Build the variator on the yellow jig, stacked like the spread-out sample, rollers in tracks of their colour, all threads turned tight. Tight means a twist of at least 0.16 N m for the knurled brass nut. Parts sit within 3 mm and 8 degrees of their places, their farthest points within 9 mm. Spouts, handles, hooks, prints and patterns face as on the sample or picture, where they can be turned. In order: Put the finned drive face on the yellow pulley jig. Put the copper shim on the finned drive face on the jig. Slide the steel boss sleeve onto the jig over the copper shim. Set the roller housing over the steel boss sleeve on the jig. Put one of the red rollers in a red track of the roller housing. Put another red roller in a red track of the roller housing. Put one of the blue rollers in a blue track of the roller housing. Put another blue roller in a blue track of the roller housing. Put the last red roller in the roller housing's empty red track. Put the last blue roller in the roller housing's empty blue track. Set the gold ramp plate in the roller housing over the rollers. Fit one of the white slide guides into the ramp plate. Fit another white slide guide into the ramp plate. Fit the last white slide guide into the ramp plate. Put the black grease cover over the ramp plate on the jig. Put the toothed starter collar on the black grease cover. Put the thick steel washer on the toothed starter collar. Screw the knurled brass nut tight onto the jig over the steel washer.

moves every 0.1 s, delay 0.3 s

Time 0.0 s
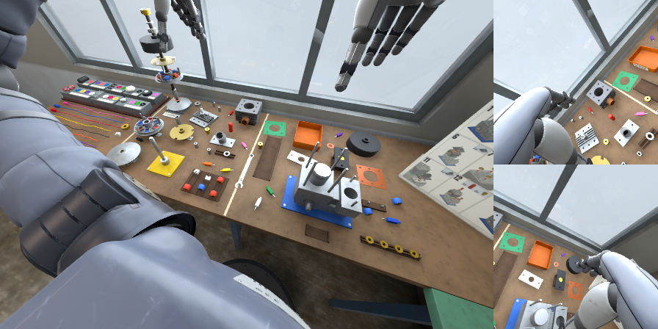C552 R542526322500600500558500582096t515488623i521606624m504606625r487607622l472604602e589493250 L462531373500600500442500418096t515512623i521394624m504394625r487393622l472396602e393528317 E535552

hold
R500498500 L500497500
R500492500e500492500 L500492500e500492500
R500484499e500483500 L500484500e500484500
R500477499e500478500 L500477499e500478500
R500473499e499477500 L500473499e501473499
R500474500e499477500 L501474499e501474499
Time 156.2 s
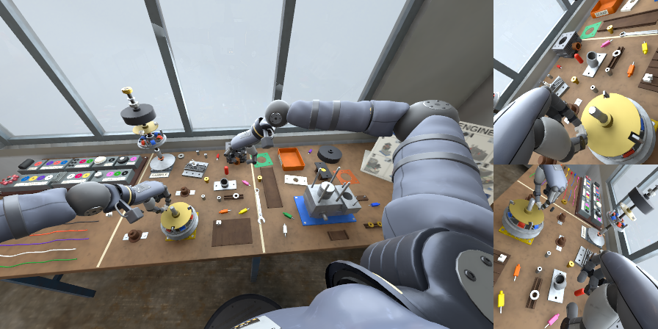C545 R495603359500600500402500517020t517522606i517572608m506543574r490540566l479539560e594545329 L430622326502600505456505410005t515468624i516441626m506455562r490457556l478458551e372542246 E476545

hold
hold
L501500500
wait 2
L500500500
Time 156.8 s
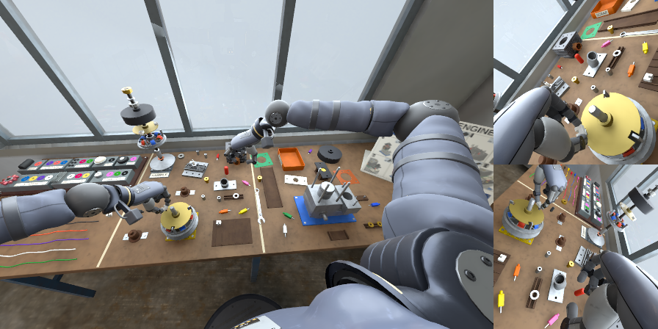C545 R495603359500600500402500517020t517522606i517572608m506543574r490540566l479539560e594545329 L430622326502600505456505410005t515468624i516441626m506455562r490457556l478458551e372542246 E476545

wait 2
L500502500
L500503500t502490497
L500503501
L501502502
hold
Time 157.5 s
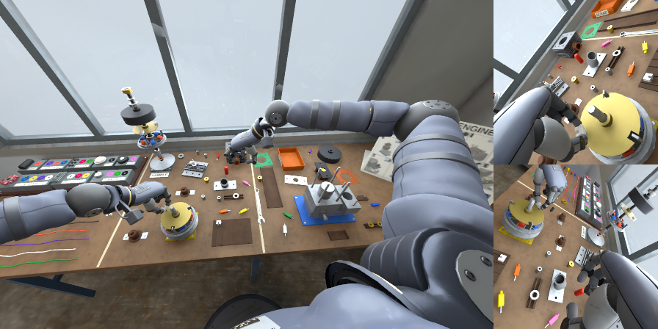C545 R495603359500600500402500517020t517522606i517572608m506543574r490540566l479539560e594545329 L430623326502600505456505410005t515468624i516441626m506455562r490457556l478458551e372543246 E476545

hold
L499500500
hold
L499501500
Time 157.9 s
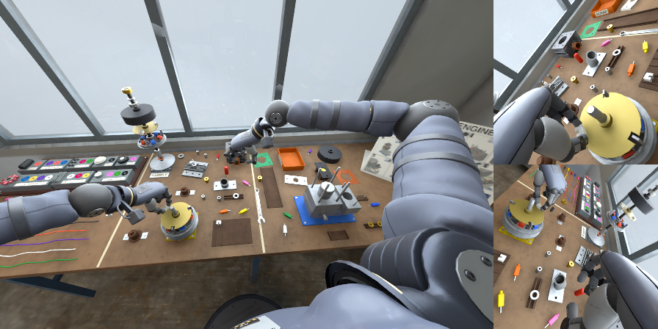C545 R495603359500600500402500517020t517522606i517572608m506543574r490540566l479539560e594545329 L430623326502600505456505410005t516469624i516442626m506455562r490457556l478458551e372543247 E476545

hold
hold
hold
L501499500500503500500
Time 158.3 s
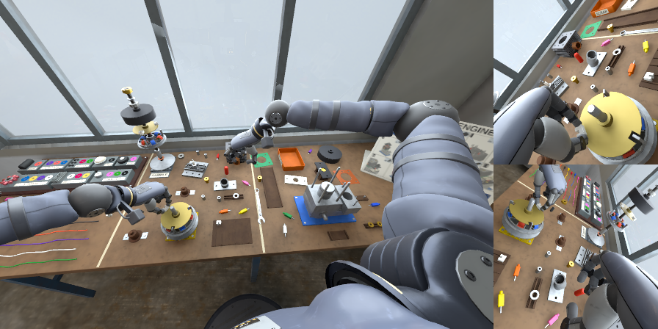C545 R495603359500600500402500517020t517522606i517572608m506543574r490540566l479539560e594545329 L430624327502600505456505410005t516469624i516442626m506455562r490457556l478458551e372543246 E476545

L501499500500504500500
L500500500500503500500
hold
L500500500
hold
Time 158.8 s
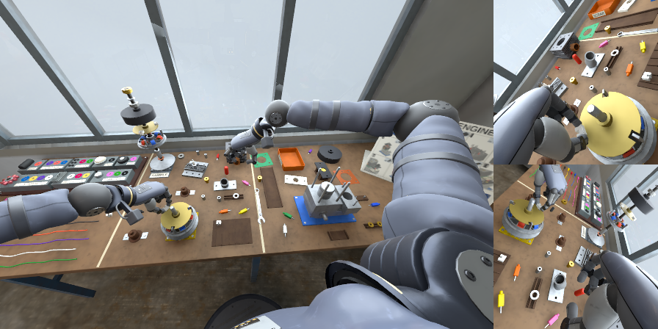C545 R495603359500600500402500517020t517522606i517572608m506543574r490540566l479539560e594545329 L430624327502600505453505412005t516469624i516442626m506455562r490457556l478458551e372542247 E476545

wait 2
Lt500489497i502511496
L500500500501500501500
hold
L500500500500500500500
hold
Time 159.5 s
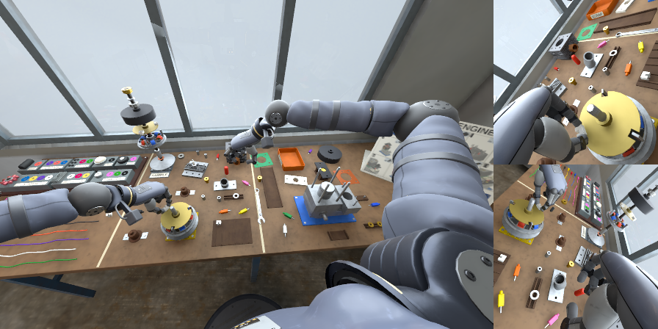C545 R495603359500600500402500517020t517522606i517572608m506543574r490540566l479539560e594545329 L430624327502600505452505412005t516469624i516442626m506455562r490457556l478458551e372542247 E476545

hold
L500502500
L500503500
hold
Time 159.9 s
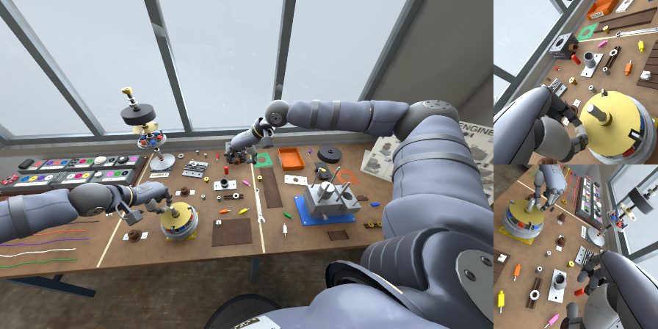C545 R495603359500600500402500517020t517522606i517572608m506543574r490540566l479539560e594545329 L430624327502600505452505412005t515469624i516442625m506455562r490457556l478458551e372542247 E476545

hold
hold
Lt501495499i501506498
Lt501500500i500501500
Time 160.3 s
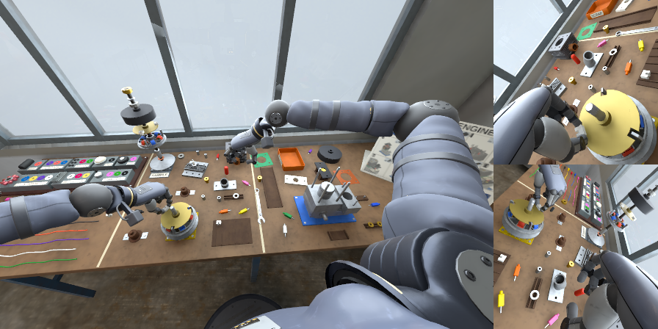C545 R495603359500600500402500517020t517522606i517572608m506543574r490540566l479539560e594545329 L430624327501600505452505412005t515469624i516442625m506455562r490457556l478458551e372543247 E476545

Lt500501500i500499500
Lt500502500i500497500
Lt500503500i500496500
Lt500503500
